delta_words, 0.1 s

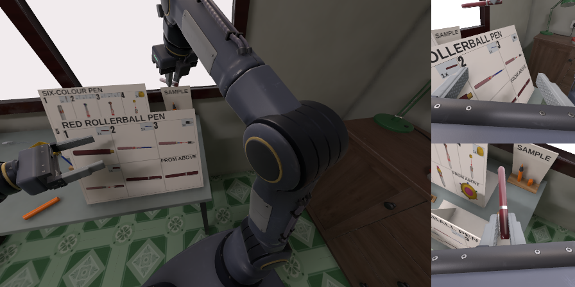R -138 186 469, -37 82 44, 77 0 64, 16. L -324 285 252, 74 16 65, 66 1 -75, 110. Base. Camera 527, 0 71 70, 100 0 0

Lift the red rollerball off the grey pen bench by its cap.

R up 1 near 1 tipaway 0 close 16 L near 1 tipaway 0 B500504499
